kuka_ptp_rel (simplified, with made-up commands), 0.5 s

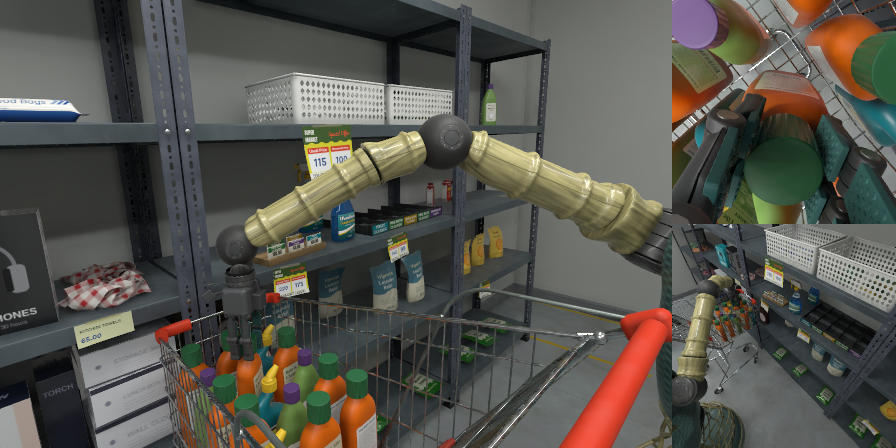R joints 120 6 8 59 -11 -62 19, 978 -248 281, 0 0 -100, -26 -97 0, 38. Torso joints 520. Base. Camera 809 528 709, -5 -98 -21, -100 6 -4

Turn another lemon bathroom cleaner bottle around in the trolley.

PTP_REL {A1 -0.65, A2 -3.70, A3 -6.96, A4 0.00, A5 8.96, A6 1.17, A7 30.39}
GRIP(0.3)
